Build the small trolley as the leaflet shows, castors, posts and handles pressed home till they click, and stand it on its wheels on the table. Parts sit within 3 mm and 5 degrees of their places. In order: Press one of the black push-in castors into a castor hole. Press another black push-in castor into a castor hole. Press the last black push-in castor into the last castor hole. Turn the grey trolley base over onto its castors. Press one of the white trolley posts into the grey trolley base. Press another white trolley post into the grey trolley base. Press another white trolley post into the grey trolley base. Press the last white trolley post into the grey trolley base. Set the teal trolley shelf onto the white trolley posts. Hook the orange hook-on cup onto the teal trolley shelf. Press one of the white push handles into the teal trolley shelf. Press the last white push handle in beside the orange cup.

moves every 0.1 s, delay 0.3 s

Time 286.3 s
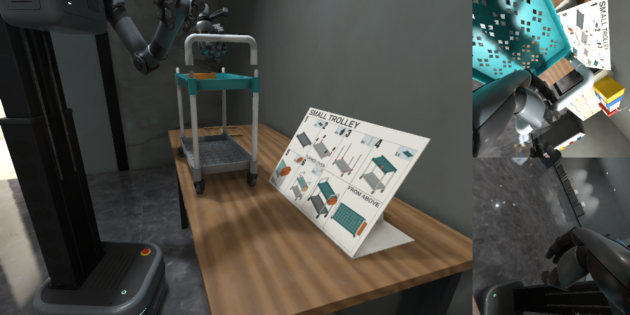C520 R471482408470594516431490429026t517526623i525568624m506568624r487541567e428399390 L491485447536495407495400504012t517467623i525438625m506439624r486458557e405501541

hold
L502502499501502501500
L504505499503504502500
L506505499504505502500
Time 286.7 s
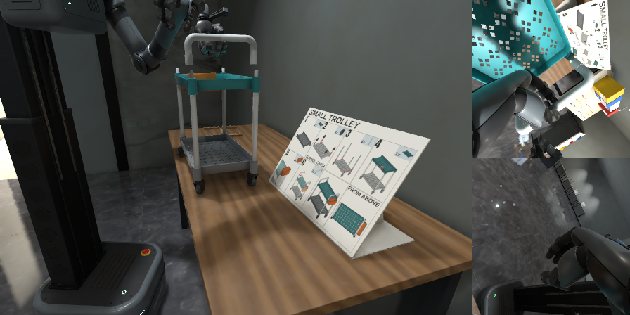C520 R471481409470594516431490429026t517526623i525568624m506568624r487541567e428399390 L491485447536495407495400504012t517467623i525438625m506439624r486458557e405501541

L505505499504504501500
L502504499502503501500
L500505499
L499504500500500500500
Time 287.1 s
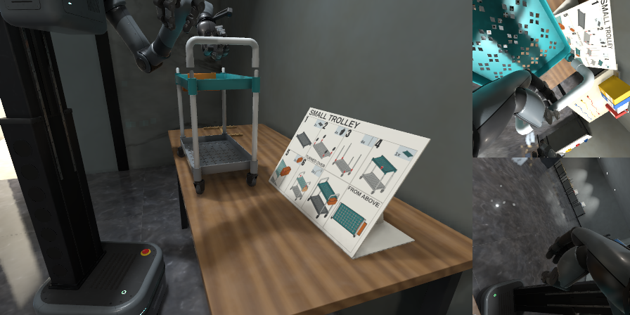C520 R471481409470594516431490429026t517526623i525568624m506568624r487541567e428399390 L493487447531499405497400500012t517467623i525438625m506439624r486458557e409499541

L499504500
L500504500
L500504500
L500503500
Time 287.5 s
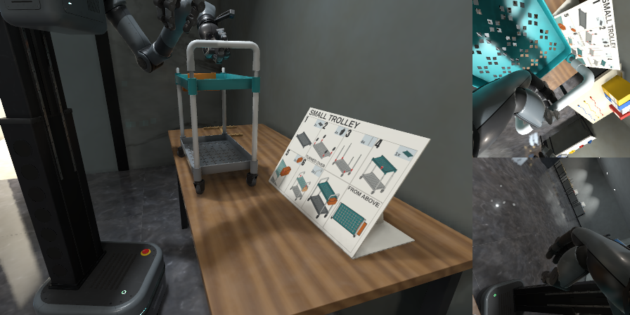C520 R471481409470594516431490429026t517526623i525568624m506568624r487541567e428399390 L493489447529501404497400499012t517467623i525438625m506439624r486458557e410499541

hold
hold
hold
L499505501501500500500
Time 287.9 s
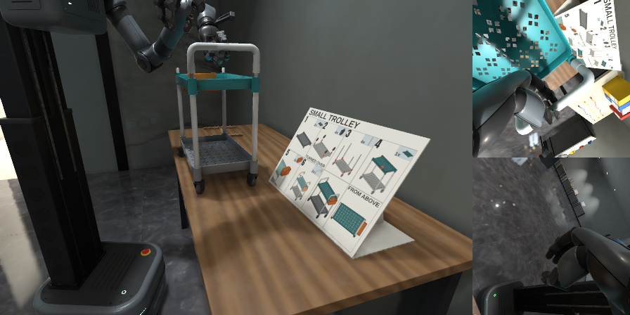C520 R471482409470594516431490429026t517526623i525568624m506568624r487541567e428399390 L493491447529501404497400499012t517467623i525438625m506439624r486458557e409499541

L499511501
L500511501501500500500
L500508501
L500508501
L500510501
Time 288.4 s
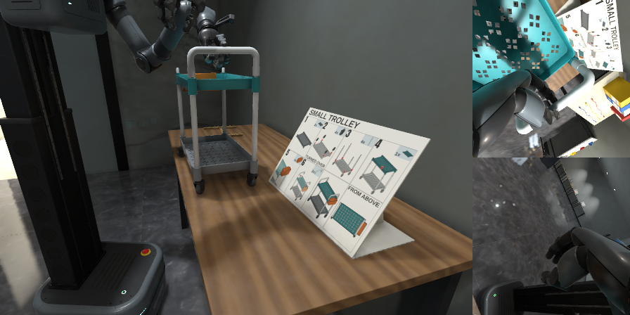C520 R471481409470594516431490429026t517526623i525568624m506568624r487541567e428399390 L493493447529501404497400498012t517467623i525439625m506439624r486458557e408499541

Lm500514493
hold
Li499515493m500511494
hold
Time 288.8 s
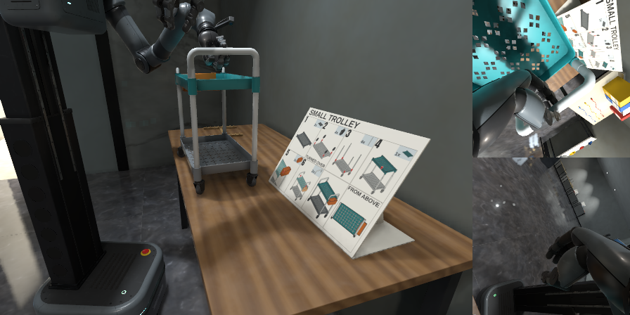C520 R470481409471594516431490429026t517526623i525568624m506568624r487541567e428399390 L493494447529500404496400498012t517470623i525442624m506442623r486458557e408500541

hold
L500504501
L500501501
L500499500
L500496500t505462483
L500494501
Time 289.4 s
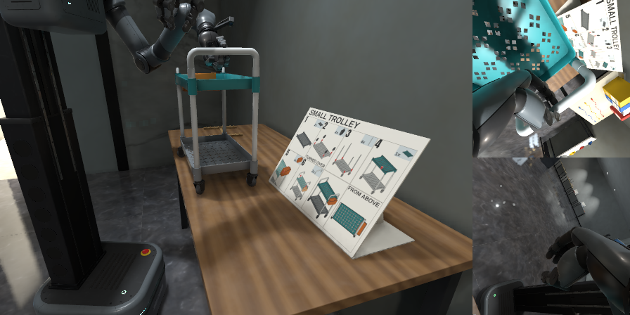C520 R470481409470594516431490429026t517526623i525568624m506568624r487541567e428399390 L493494447529501404497400498011t517470624i524442623m506442623r486458557e407500541

L500493501
L500495500
hold
Lt505466484i499518493m500514493
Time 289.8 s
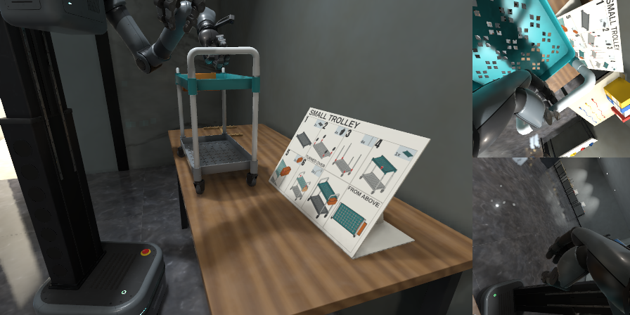C520 R471482408470594516431490429026t517526623i525568624m506568624r487541567e428399390 L493493447529502404497400497011t516468623i525440624m506440624r486458557e408500541

hold
hold
L501503501500501501500
L501507501500501503500
L501508501
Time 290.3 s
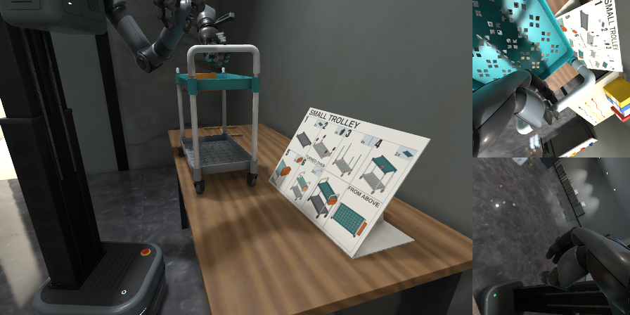C520 R471481409470594516431490429026t517526623i525568624m506568624r487541567e428399390 L493492447529502404497400497011t516468623i525440624m506440624r486458557e409499541

L500506500
L500507500501500500500
L500509501
L500511501
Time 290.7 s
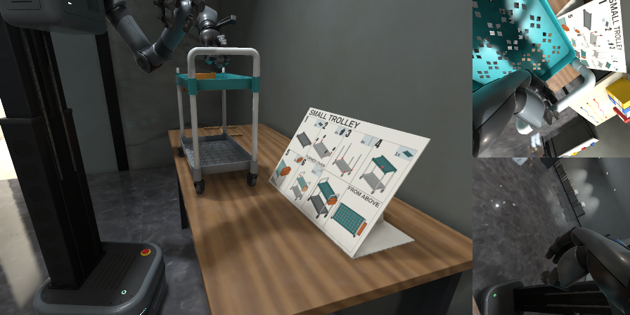C520 R471481409470594516431490429026t517526623i525568624m506568624r487541567e428399390 L493494447528503404500400497011t516468623i525440624m506440624r486458557e409499541

L501512501i499515493m500512494
Lt506463483m500510495
L500510501
L500510501
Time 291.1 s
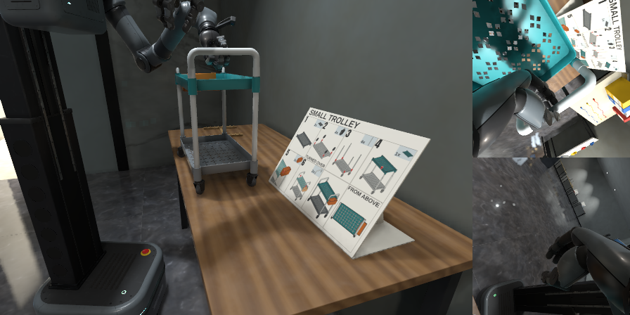C520 R470481409471594516431490429026t517526623i525568624m506568624r487541567e428399390 L493494447528502404499400498011t516470624i524442624m506442623r486458557e408499541

Li499512495m500508497
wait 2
L500506501
L501503501
L501500501t506460481
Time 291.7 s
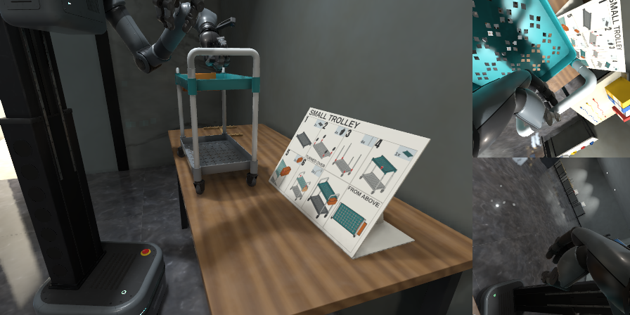C520 R470481409470594516431490429026t517526623i525568624m506568624r487541567e428399390 L493495447528502404499400498011t516471624i524444623m506444623r486458557e408499541

L500497501m500508496
L500494501m500509495
L500492500t506464483i499515494m500511495
Lt506470486m500513493
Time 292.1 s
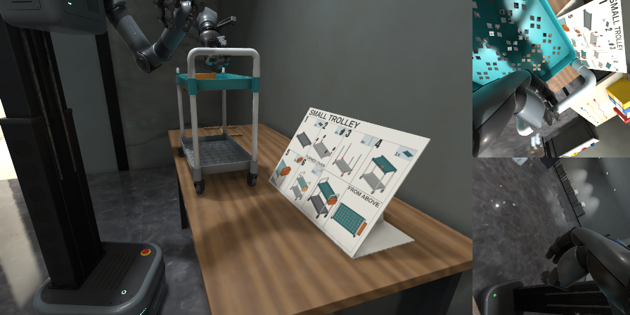C520 R471481409470594516431490429026t517526623i525568624m506568624r487541567e428399390 L493494447528503404500400497010t516469623i524442623m506442623r486458557e409499541

Lt503487495i499511496m500511495
L500500499t503488495i499512496
Lt499513506i500498501m500496503r500502510
Lt500508505i500501501m500499503
